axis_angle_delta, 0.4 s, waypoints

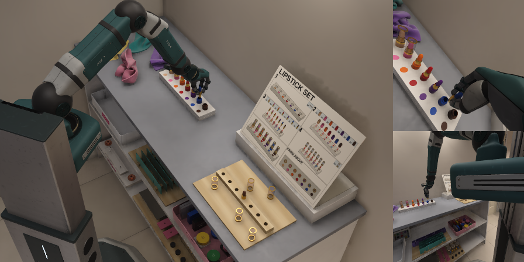R 641 -248 97, 3 -1 -100, 91 -41 3, 8, tips 15 35 124, 24 57 125, 6 58 125. Base. Camera -798 -753 1401, 66 24 -71, 35 -94 1

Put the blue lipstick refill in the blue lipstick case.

position: 0.5 0.5 -0.7; rotation: 0.13 -0.63 0.77 0.5; gripper: 0.0; thumb: 0.1 1.4 -0.5; index: -0.1 -0.8 -0.3; middle: 0.0 -0.7 -0.3
base: 0.0 0.0 0.0
